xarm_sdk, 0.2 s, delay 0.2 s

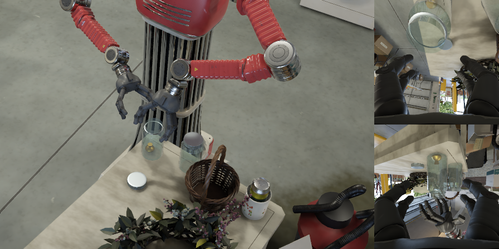R 358 70 877, 47 80 -37, -87 50 -1, 104, tips 18 -60 146, 18 60 146, -18 60 146, -18 -60 147. L 462 198 941, 55 -12 -82, 4 99 -12, 94, tips 19 55 147, 18 -55 147, -18 -55 147, -18 55 146. Camera 1496 862 2237, -62 -32 -71, -54 84 9
right.set_servo_cartesian([358.2, 70.3, 876.7, -179.0, 68.0, -119.0])
right.set_gripper_position(703)
right.move_thumb(18.4, -60.2, 146.5)
right.move_index(18.4, 60.0, 146.5)
right.move_middle(-18.4, 60.2, 146.5)
right.move_ring(-18.4, -60.3, 146.6)
left.set_servo_cartesian([462.4, 197.9, 941.4, -171.9, 33.6, -177.8])
left.set_gripper_position(633)
left.move_thumb(18.7, 55.0, 146.7)
left.move_index(18.4, -54.9, 146.8)
left.move_middle(-18.4, -54.9, 146.8)
left.move_ring(-18.4, 55.1, 146.4)

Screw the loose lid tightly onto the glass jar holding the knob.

right.set_servo_cartesian([377.5, 105.2, 857.3, -178.9, 68.0, -119.0])
right.set_gripper_position(706)
right.move_thumb(18.4, -60.4, 146.4)
right.move_index(18.4, 60.4, 146.4)
right.move_middle(-18.4, 60.3, 146.2)
right.move_ring(-18.4, -60.1, 146.3)
left.set_servo_cartesian([516.1, 206.1, 909.4, -170.4, 19.7, -152.7])
left.set_gripper_position(638)
left.move_thumb(18.7, 55.2, 146.7)
left.move_index(18.4, -55.4, 146.7)
left.move_middle(-18.4, -54.6, 146.7)
left.move_ring(-18.4, 55.7, 146.3)
